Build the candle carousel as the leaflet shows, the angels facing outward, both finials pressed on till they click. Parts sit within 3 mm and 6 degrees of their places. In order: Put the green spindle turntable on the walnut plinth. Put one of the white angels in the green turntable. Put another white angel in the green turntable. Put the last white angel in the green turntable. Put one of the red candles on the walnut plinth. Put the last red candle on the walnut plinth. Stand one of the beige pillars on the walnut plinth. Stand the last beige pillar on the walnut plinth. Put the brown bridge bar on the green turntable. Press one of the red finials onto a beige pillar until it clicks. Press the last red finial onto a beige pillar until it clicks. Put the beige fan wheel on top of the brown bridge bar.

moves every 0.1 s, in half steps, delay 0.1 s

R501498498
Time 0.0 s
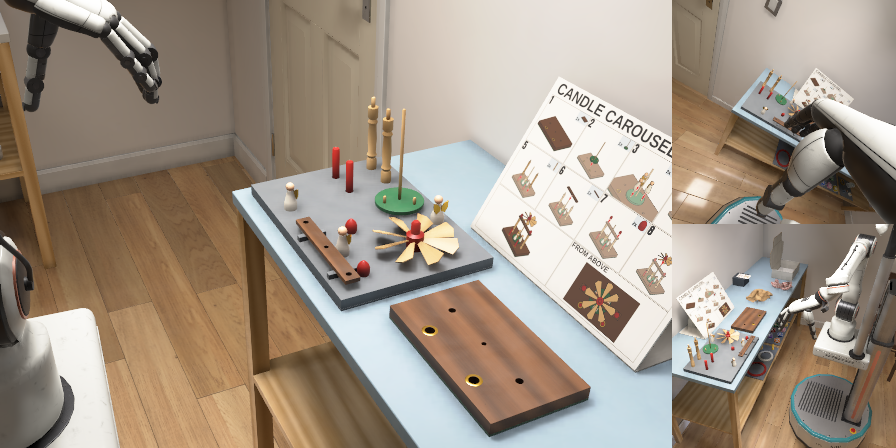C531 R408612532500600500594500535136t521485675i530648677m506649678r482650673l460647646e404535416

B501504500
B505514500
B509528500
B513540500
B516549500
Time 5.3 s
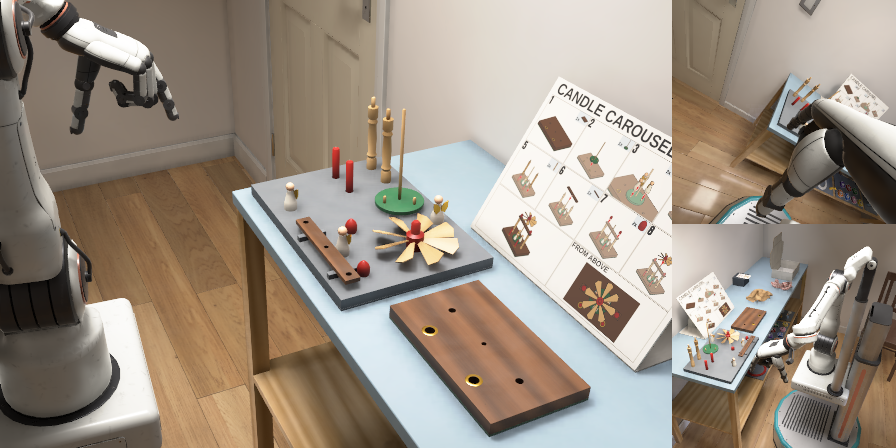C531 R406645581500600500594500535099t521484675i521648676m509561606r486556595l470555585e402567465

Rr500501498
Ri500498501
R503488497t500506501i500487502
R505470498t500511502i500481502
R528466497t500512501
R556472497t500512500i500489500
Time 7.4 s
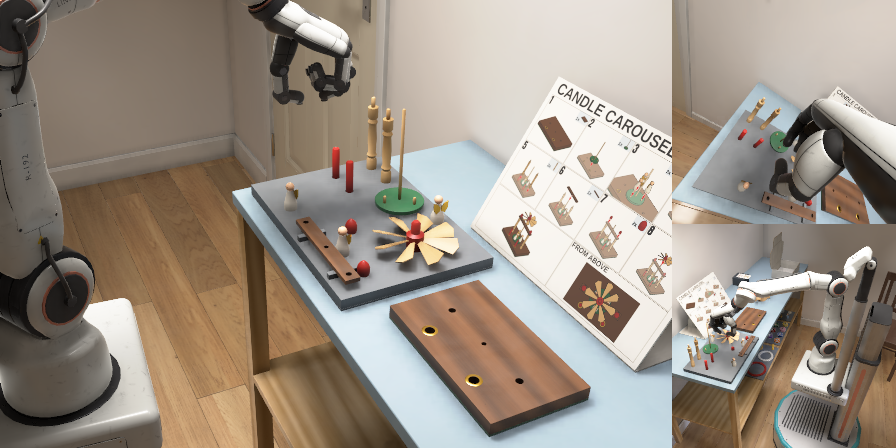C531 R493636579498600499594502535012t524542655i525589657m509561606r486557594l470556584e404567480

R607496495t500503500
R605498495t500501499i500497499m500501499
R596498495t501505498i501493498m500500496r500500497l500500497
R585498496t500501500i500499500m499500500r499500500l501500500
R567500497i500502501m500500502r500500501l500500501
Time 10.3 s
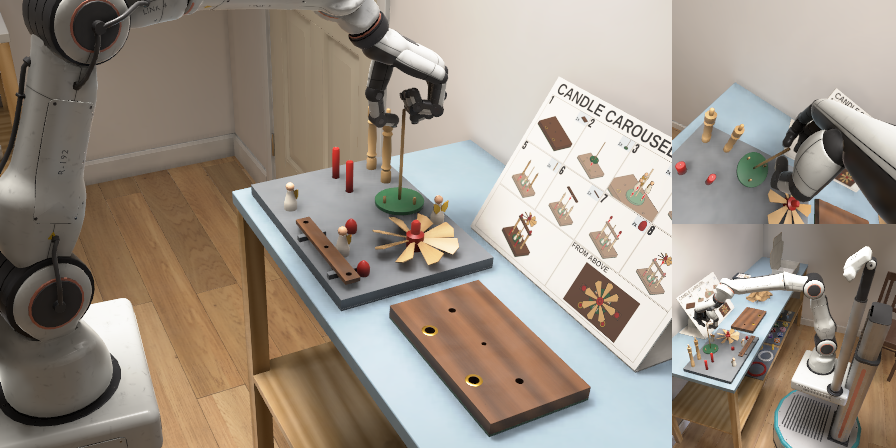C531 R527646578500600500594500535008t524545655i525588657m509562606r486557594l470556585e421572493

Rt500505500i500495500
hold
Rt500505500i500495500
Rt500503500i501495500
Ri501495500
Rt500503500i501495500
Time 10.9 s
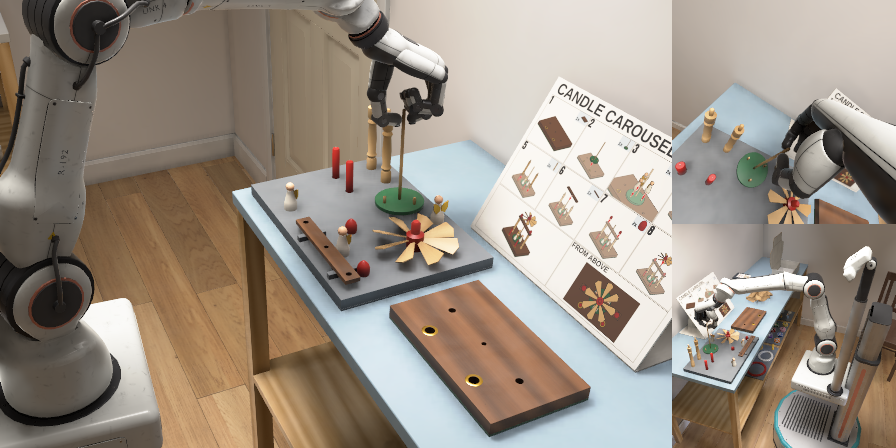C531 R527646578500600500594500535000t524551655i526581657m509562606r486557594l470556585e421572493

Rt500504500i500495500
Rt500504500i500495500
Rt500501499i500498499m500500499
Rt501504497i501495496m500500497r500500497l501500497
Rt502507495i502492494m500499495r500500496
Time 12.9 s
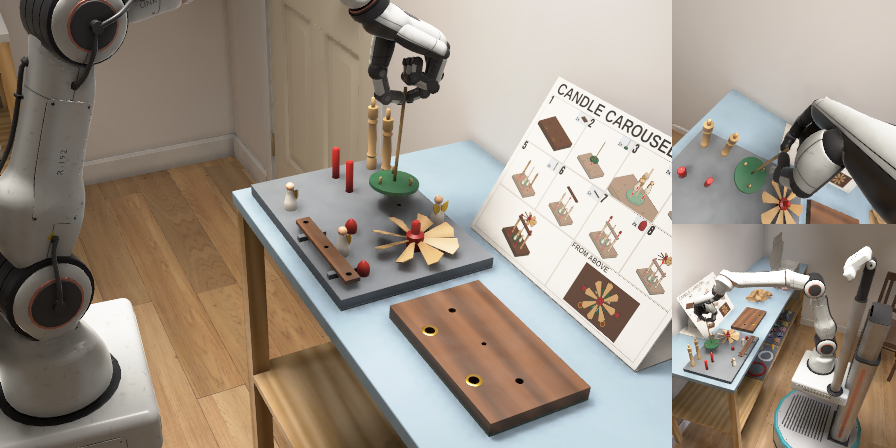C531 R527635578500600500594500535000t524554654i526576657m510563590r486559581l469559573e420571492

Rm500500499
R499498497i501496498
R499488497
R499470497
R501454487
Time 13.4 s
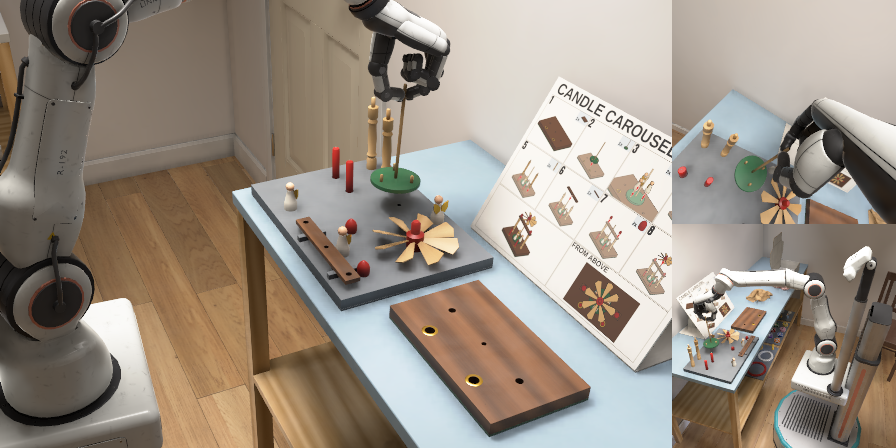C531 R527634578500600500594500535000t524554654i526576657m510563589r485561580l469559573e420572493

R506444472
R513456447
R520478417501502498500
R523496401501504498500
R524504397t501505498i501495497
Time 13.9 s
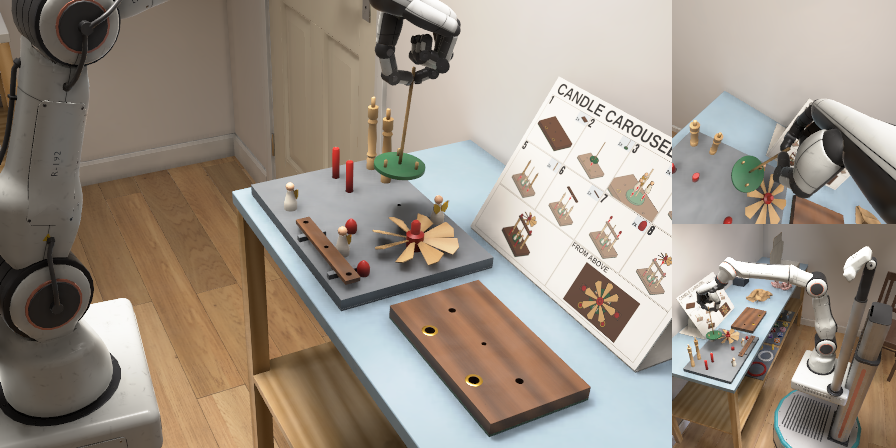C531 R530624565501600501594499534000t524554654i527576657m510563589r485561580l469559573e417570486

R524508397498504499500i501494497
R523510399499504497500t501506497i501493496
R523508399501504498500t501507497
R524508397t501508497i501492496
R524508397499504497500
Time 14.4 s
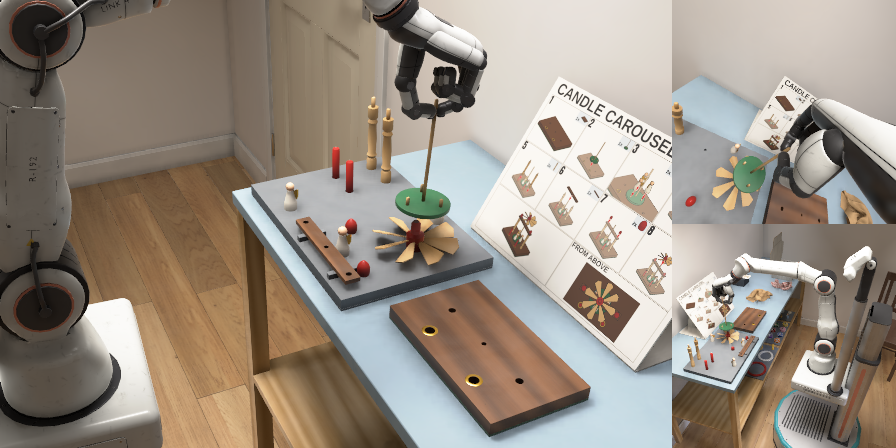C531 R538627537502600502595498532000t524554654i526576656m510563589r485561580l469559573e412568479

R524510397t502508497
R523508401498504499500
R523510401498504499500
R523510399499504497500
R523510399499504497500
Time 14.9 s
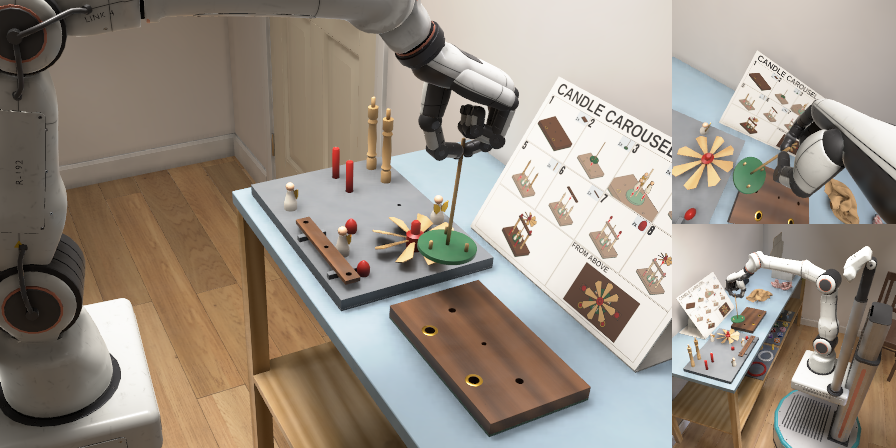C531 R545630510503600502596496529000t524554654i526576657m510563589r485561580l469559573e411568476

R522510402499504497500
R521508409498504499500
R517506422498504499500
R516508435
R509514456499502497500
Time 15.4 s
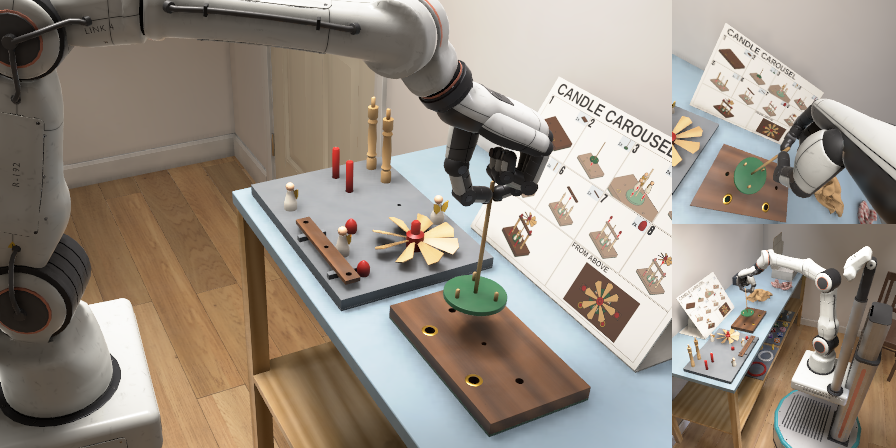C531 R551632485505600502596495526000t524554654i526576657m510563589r485561580l469559573e414568473

R504518476
R500518491
R499514497
R500510500
R499508502
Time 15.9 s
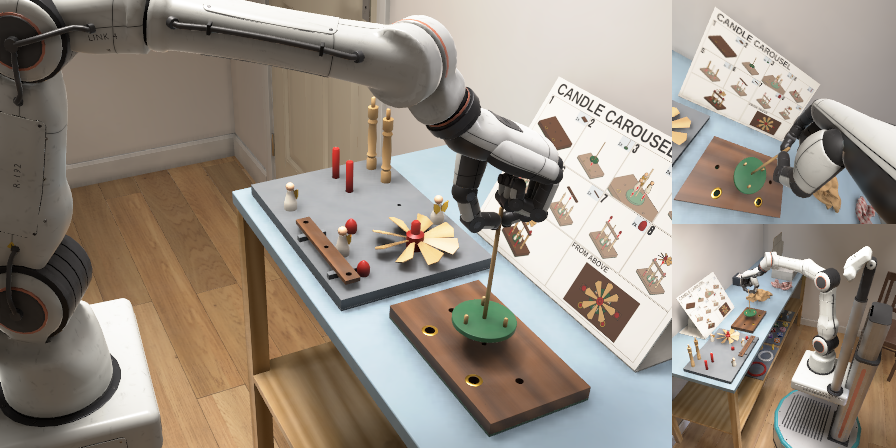C531 R552637481506600501596494526000t524554654i526576657m510563589r485561580l469559573e415568473

R497510501
R498508499
R498506499
R498504499
R498502499
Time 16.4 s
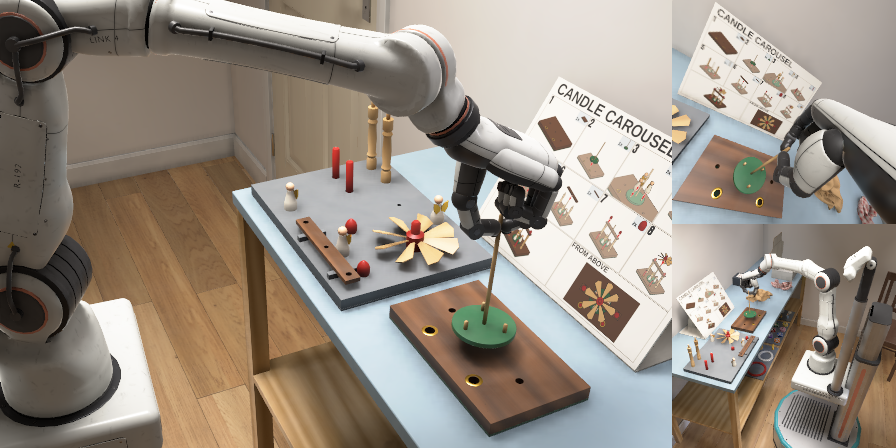C531 R552640481505600501597494526000t524554654i526576657m510563589r485561580l469559573e415568473

R500502500
hold
hold
hold
hold
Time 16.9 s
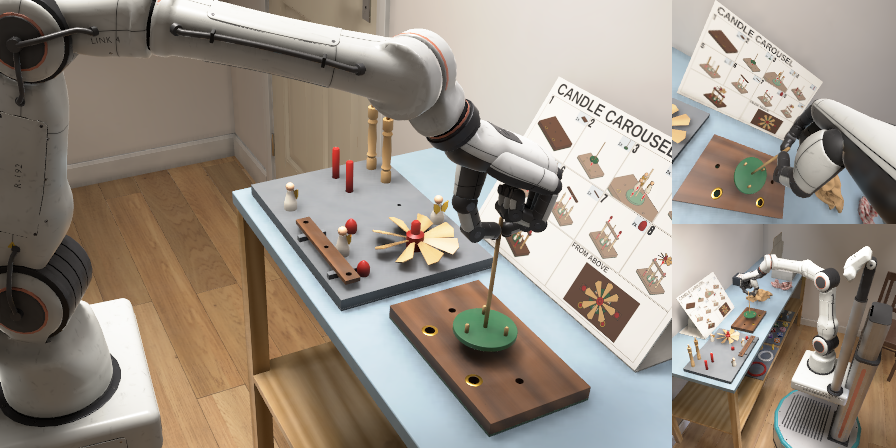C531 R553640481506600501597494526000t524554654i526576657m510563589r485561580l469559573e416568473

hold
R497498501
hold
hold
hold
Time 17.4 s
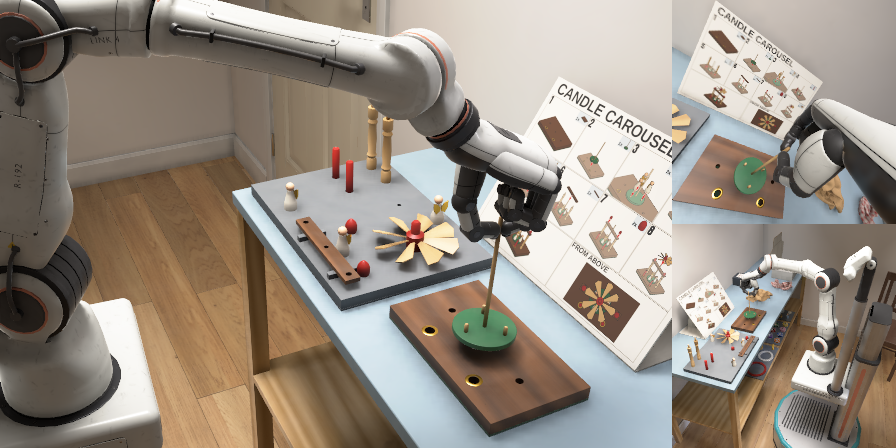C531 R552640481506600501597494526000t524554654i526576657m510563589r485561580l469559573e415568473

R496500500502500496500
R492502503503500493500
R493502501
R496502498
hold
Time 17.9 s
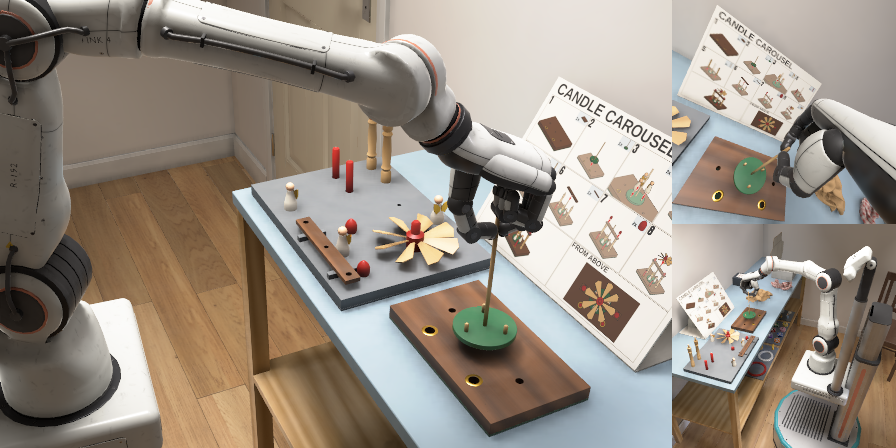C531 R552641481509600503596491525000t524554654i526576657m510563589r485561580l469559573e413568473

hold
hold
hold
R501498498t501508497i502491495
R502500496
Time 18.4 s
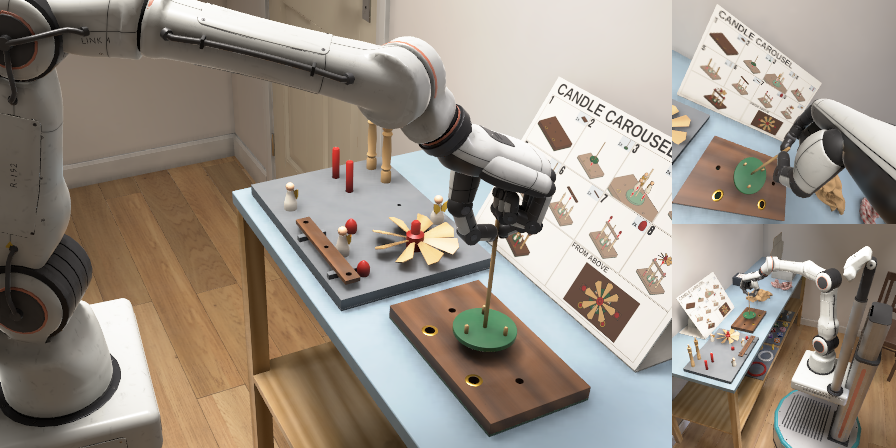C531 R552641481509600503596491525000t524554654i526576657m510563589r485561580l469559573e413568473

R499504497
R498506499
R498506499
R498506499
R498506499
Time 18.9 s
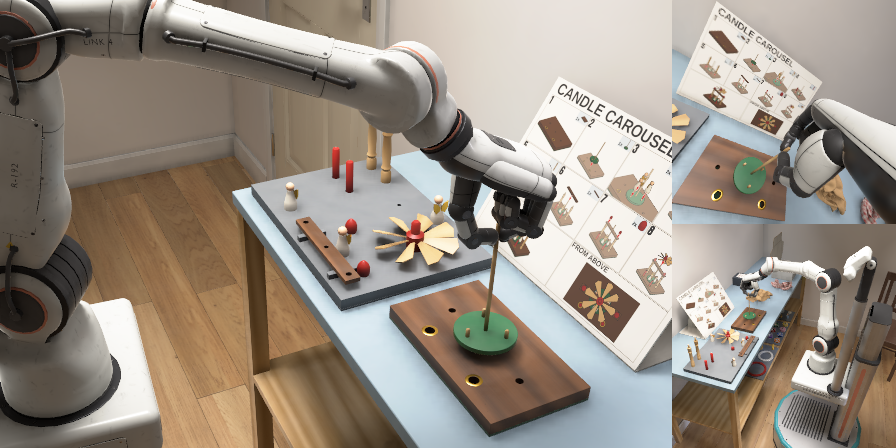C531 R552643481509600503596491525000t524554654i527576657m510563589r485561580l469559573e414568473

hold
hold
hold
R497504501
R497508501
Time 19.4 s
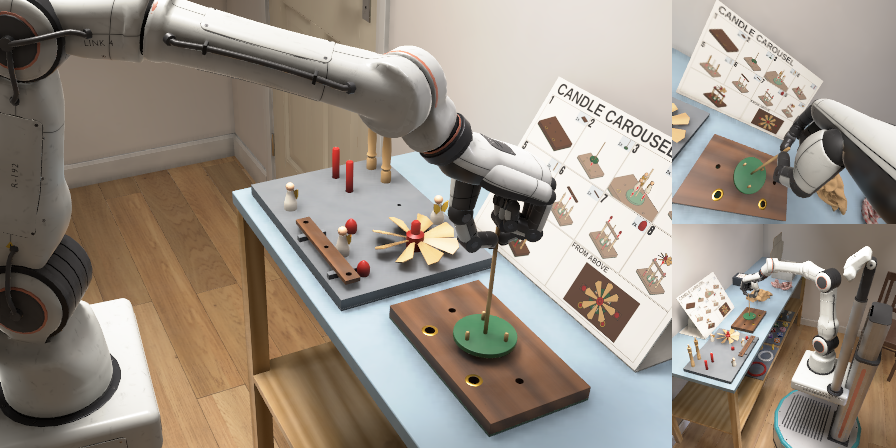C531 R552644481509600503596491525000t524554654i527576657m510563589r485561580l469559573e414568473

R498508499
R498508499
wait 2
Rt501506498i501494497
Rt500502499i500498499
Rt500499500i500501500
Rt500499500i500501500
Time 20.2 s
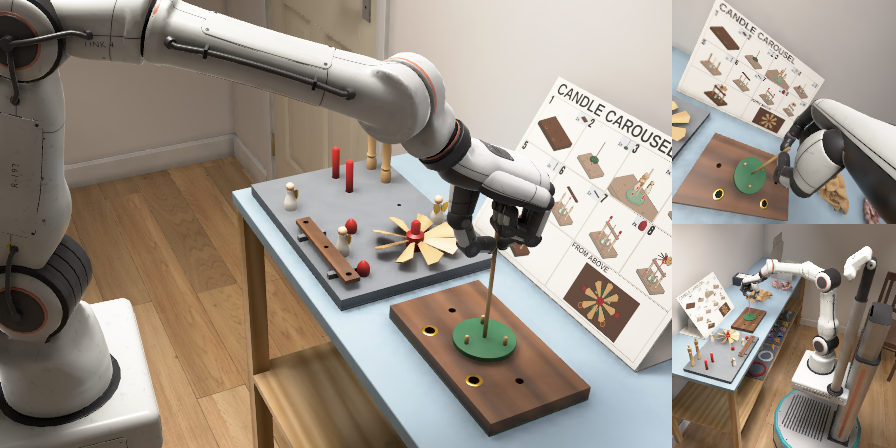C531 R552646481509600503596491525000t524553654i526577657m510563589r485561580l469559573e414568473

Rt500498500i500501500
Rt500498500i500502500
Rt500494500i499507499m500499502r500499502l500499502
Rt501493500i499509499m500499508r500498506l501498505
Rt501496500i499506500m499499508r500498505l500499504
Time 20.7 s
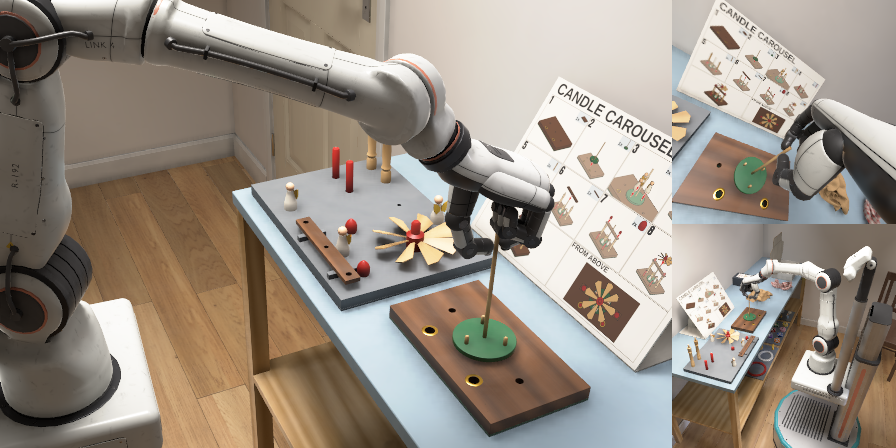C531 R552646481509600503596491525005t524547654i526584656m510562592r486560583l469558575e414568473

Rt501500500m499500509r501496506l501498507
Rt500501500m499500508r500497505
Rm500500503r500498504l501499505
Rm500500503r500500503
Rm500500503r500500502l501500502
Rr500501502
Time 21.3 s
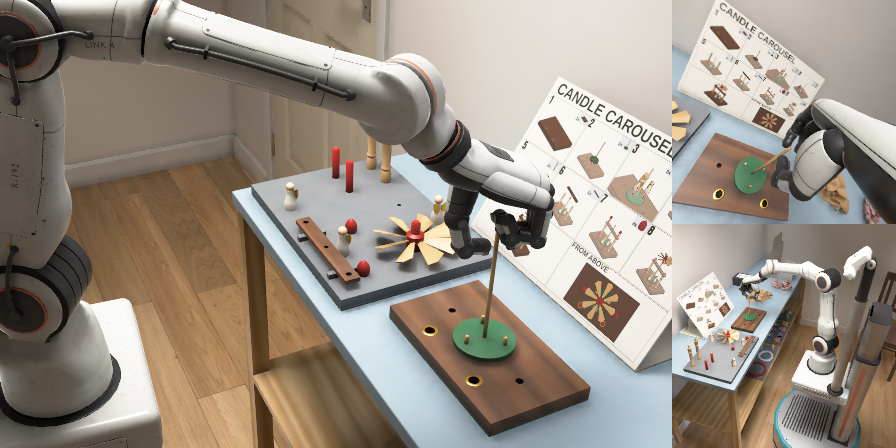C531 R552646481509600503596491525006t524547654i525587657m509562603r486556591l470556583e414568473

R498496499t500497500i499503500r500501502
R498482499t500492500i499508500
R497466503t499489501i498511500
R482464520500502500500t499491501
R466472542502506501500t499495500
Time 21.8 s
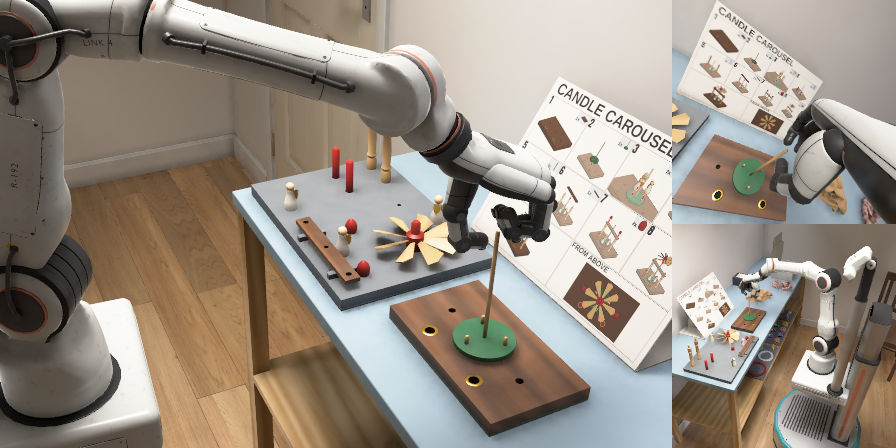C531 R552641482509600503596491525020t524537655i524596657m509562605r486557593l470556584e412568473

R452494559504508502500
R442514571505510504500
R440524576505512504500
R439524578505512502500
R437526577507512503500
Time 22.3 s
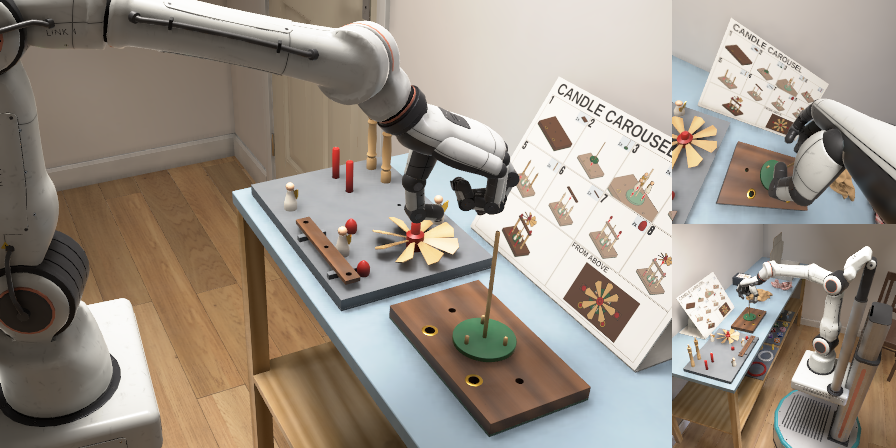C531 R537643500507600505599492515024t523534655i524598657m509562605r486557593l470556584e398567474

R437526577506512505500
R441524574506512505500
R441524574506512505500
R437526577507512503500
R438526575507512503500
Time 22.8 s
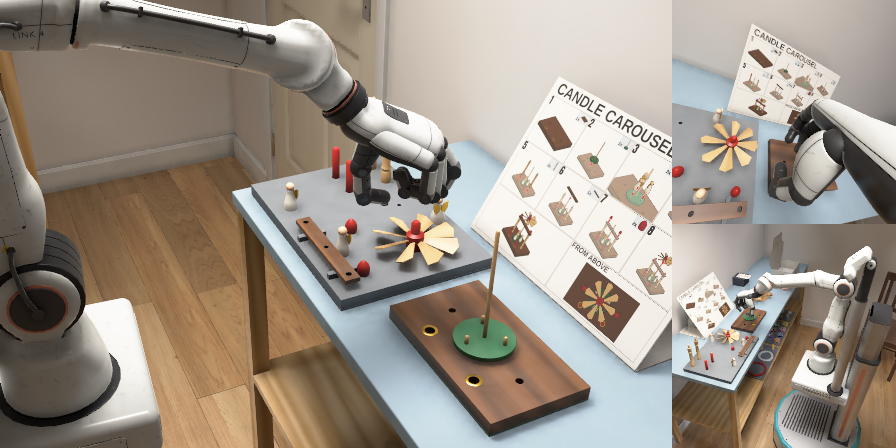C531 R520650521506599510600494502024t523534655i524598657m509562605r486557593l470556584e389568470

R438526575507512503500
R440528576506512505500
R439526578508512506500
R441526574509512504500
R438526575507512503500
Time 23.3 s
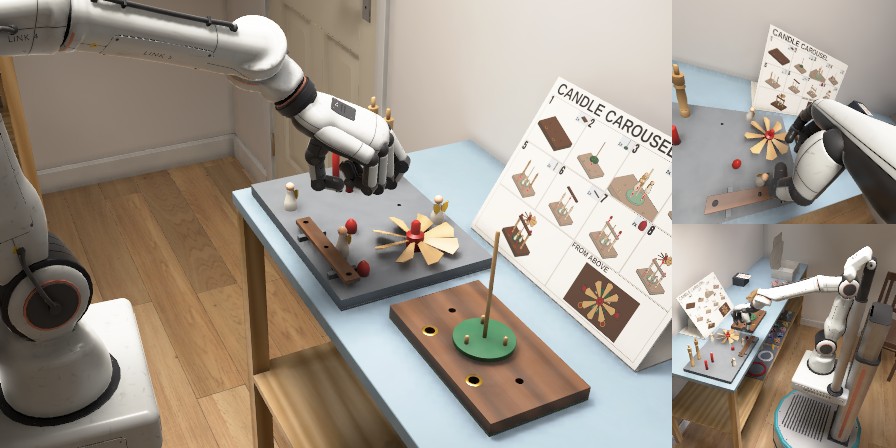C531 R503657542506599515599496490024t523534655i524598657m509562605r486557593l470556584e391568466

R438528575507512503500
R439528573506510505500
R439528573506510505500
R442526571507512503500
R449524565507510503500
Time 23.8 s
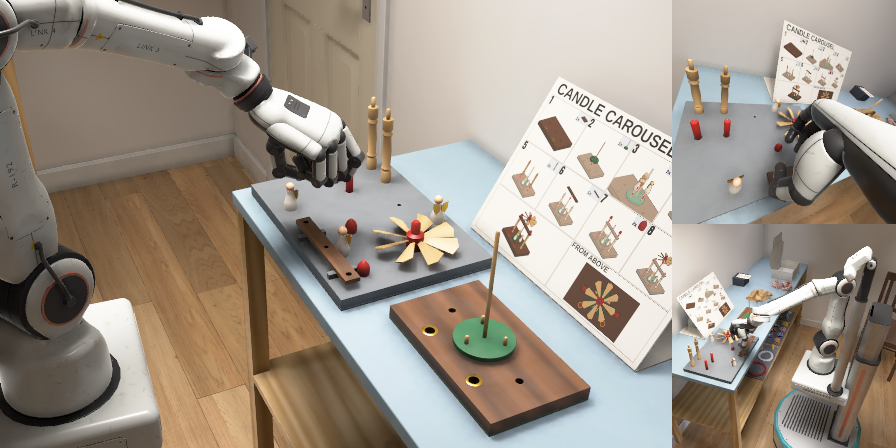C531 R486665563507598519597497478024t523534655i524598657m509562605r486557593l470556584e398567472

R457522553507508503500
R466520542505506504500
R480520524
R491520509503500503500
R498512499
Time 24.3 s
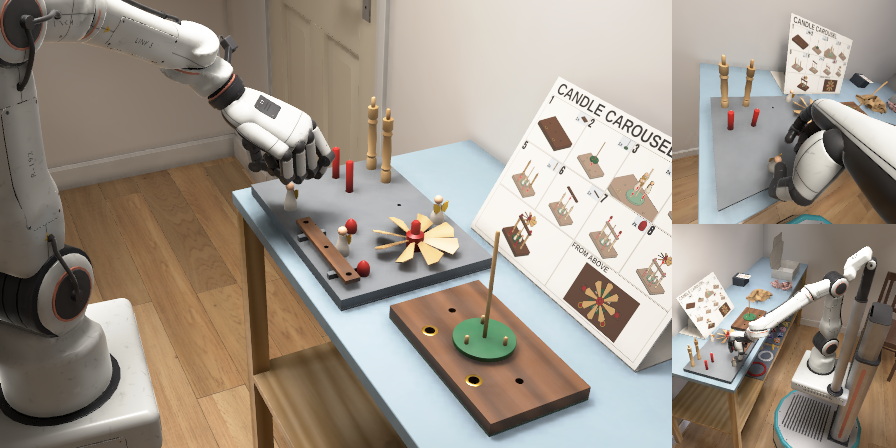C531 R477671575508597522596499471024t523534655i524598657m509562605r486557593l470556584e401567479

hold
hold
hold
R501500498
R501508498
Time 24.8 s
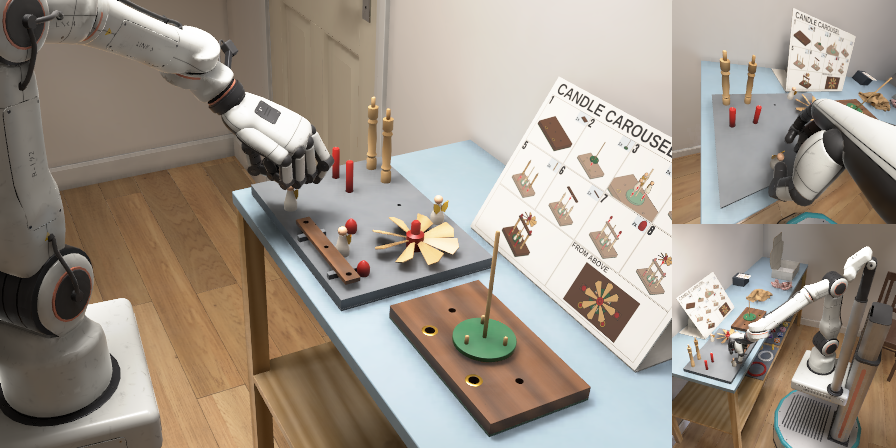C531 R477672575507597523596500472024t523534655i524598657m509562605r486557593l470556584e401567479

R501524498500502500500
R500536496
R499542497
R499540497
R501534498
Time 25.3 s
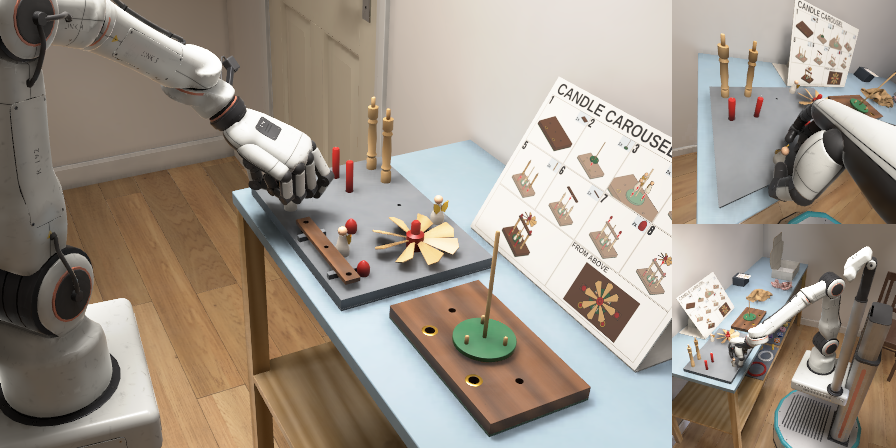C531 R477681575507597523596500471024t523534655i524598657m509562605r486557593l470556584e404568484

R501526498
R499520497
R499510497
hold
hold
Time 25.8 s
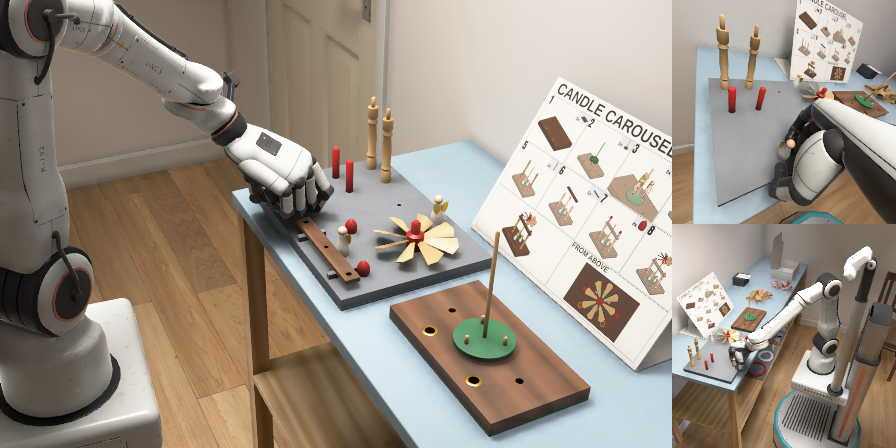C531 R477686575507597523596500471024t523534655i524598657m509562605r486557593l470556584e405568486

hold
hold
hold
R502498496
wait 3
Rt501508500i501495500
hold
Ri501495500
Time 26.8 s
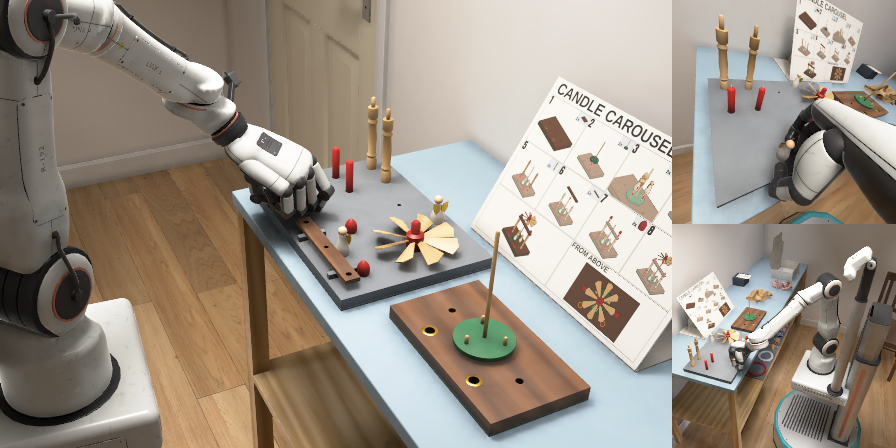C531 R477686575507597523596500471019t524539655i524596657m509562605r486557593l470556584e405568486

Rt500501500i500495500
Ri500495500
Rt500501500i500494500
Rt501503500i501494500
Rt501504500i501494500
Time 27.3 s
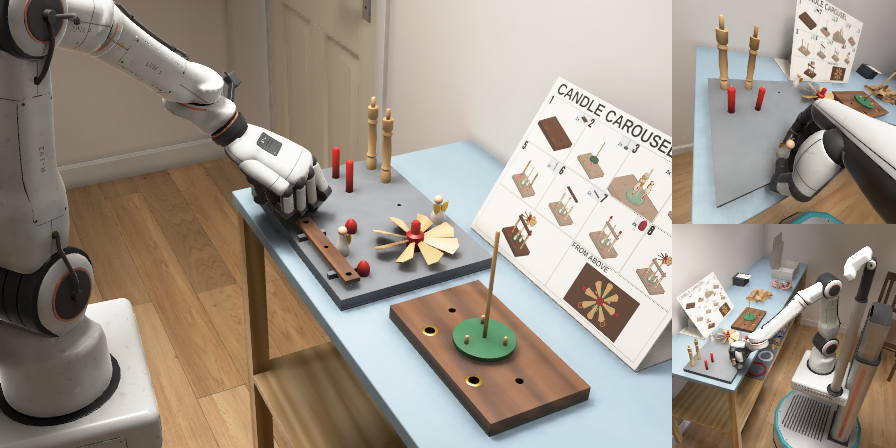C531 R477686575507597523596500471011t524542655i525588657m509562605r486557593l470556584e405568486

Rt500504500i501494499
Rt500500499i500498498
Rt500502498i500497497m500500497r500501498l500500498
Rt501505498i501495497m500500495r500500496l500500496
Rt501505498r500500496l501500496
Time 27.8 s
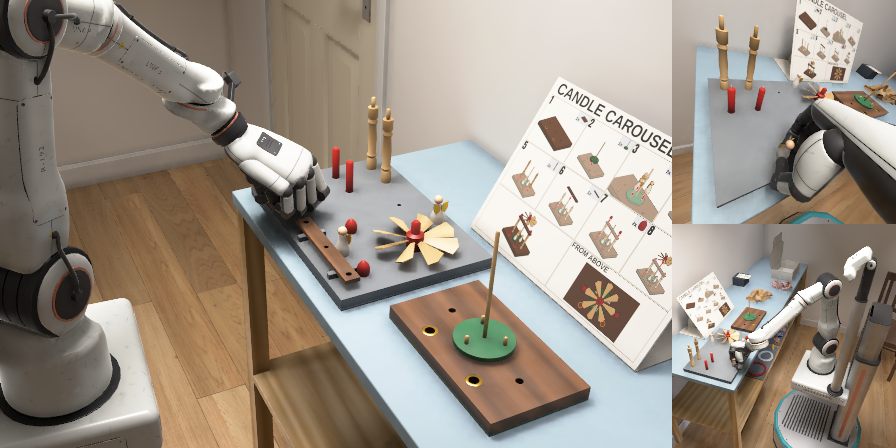C531 R477686575507597523596500471008t524544654i525585656m509562603r486557592l470556583e405568486

Rt501506498i501494498m500500495r500500496l501501496
Rm500500496r500500496l501501496
Rm500500496r500501496
Rm500500496r499501496l500501497
R501494498m500500496r499501496l500501497
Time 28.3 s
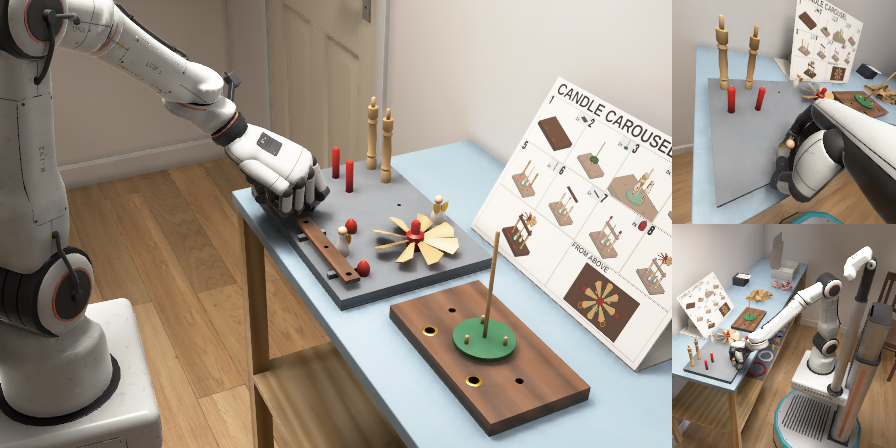C531 R477686575507597523596500471007t525544654i525584656m509562596r487557585l470557577e405568486

R501484498m500500496r499501496l500501497
R501468498m500501496l500501497
R499454497
R499458497m500502498r500502499l500501499
R501478498
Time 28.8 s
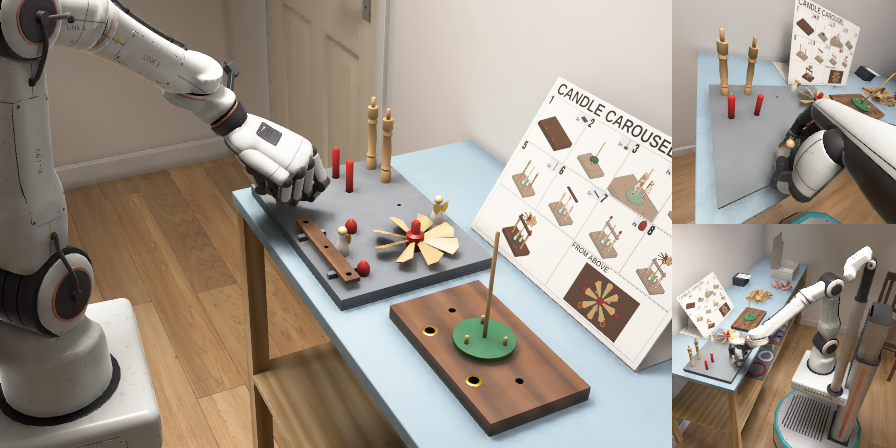C531 R477679575507597523596500471008t525544654i525584656m509563590r486558581l469559573e403567482

hold
Rr500502499
hold
R499488497
R499472497
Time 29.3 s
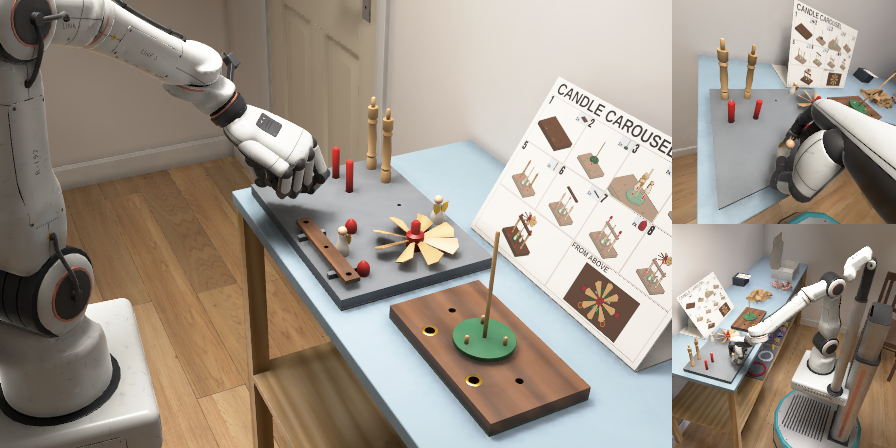C531 R477677575507597523596500471009t525544654i525584656m509564589r486561580l469559572e403567481

R507456490500502500500
R519446478500508500500
R531456466500518500500
R537476455498528499500
R543494449498536499500
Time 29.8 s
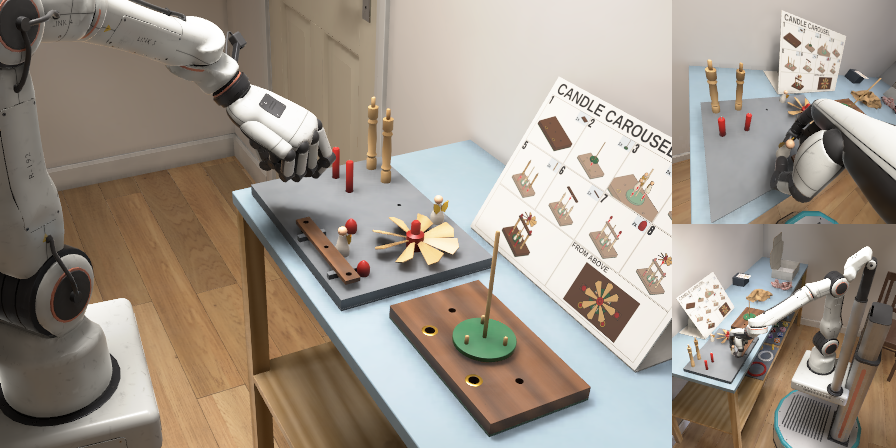C531 R482666569509597523592500462009t525544654i525584656m509564589r486561580l469559572e401567477

R544502450499538497500
R544506452499538497500
R541506453498536499500
R539506452498536499500
R541506453498538499500
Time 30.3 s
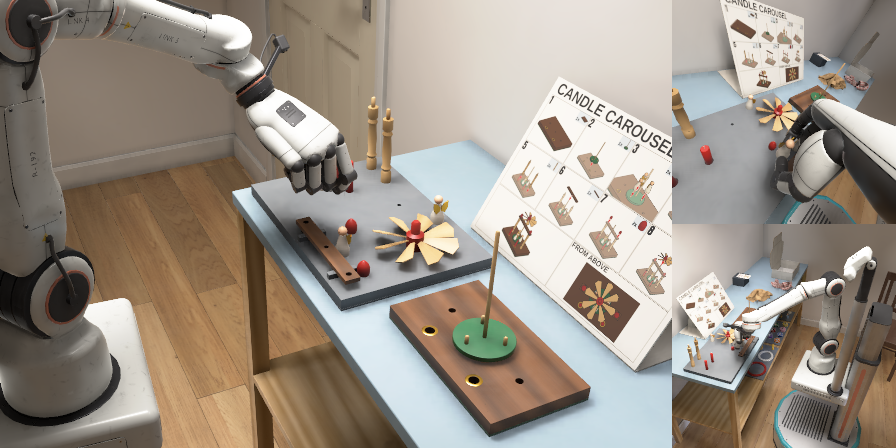C531 R494667556516597518574500433009t525544654i525584656m509564589r486561580l469559572e405568483

R541504453498538499500
R541506453498536499500
R541506453496536498500
R541506453496538498500
R541506453499538497500
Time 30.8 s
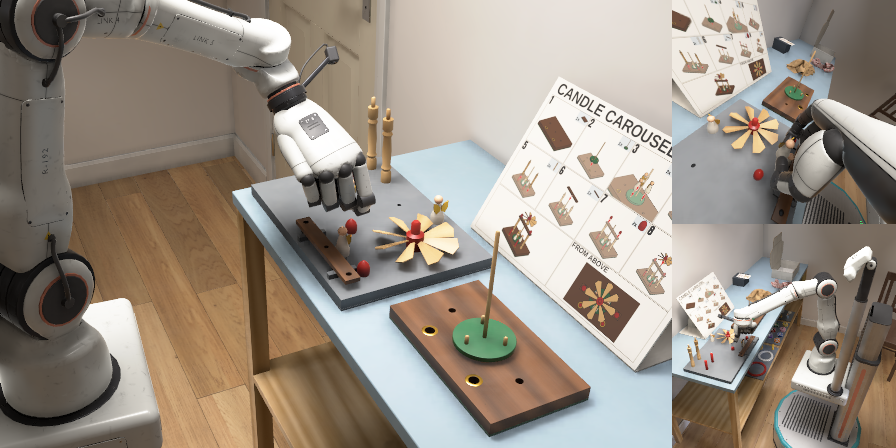C531 R505668543522597510547499412009t525545654i525584656m509564589r486561580l469559572e412569490

R540504454499536497500
R543504453498536499500
R543504453498536499500
R540504454498536499500
R541504453498536499500
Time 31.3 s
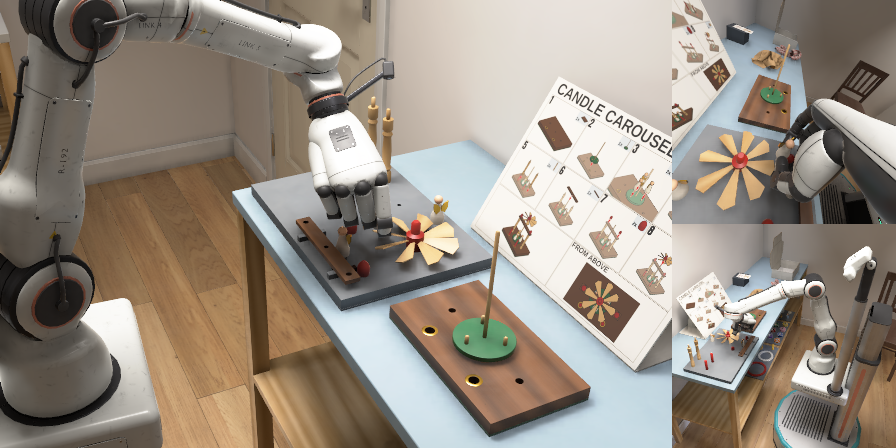C531 R517670530524597502513499401009t525545654i525584656m509564589r486561580l469559572e423573496

R541506453498536499500
R541506453498536499500
R540504454500536500500
R540504454500534500500
R541504453498534499500
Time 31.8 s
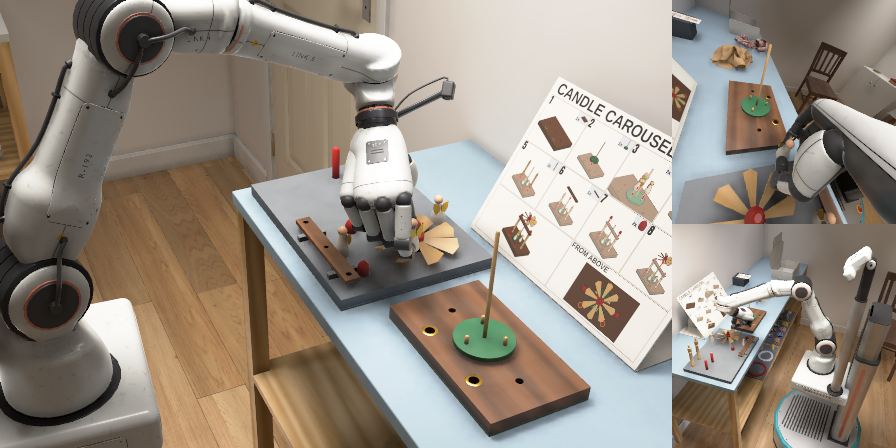C531 R529671518523597493479498402009t525544654i525584656m509564589r486561580l469559572e437579499

R544504452498536499500
R543504453500536500500
R541506453500536500500
R542504451498536499500
R540504454498534499500
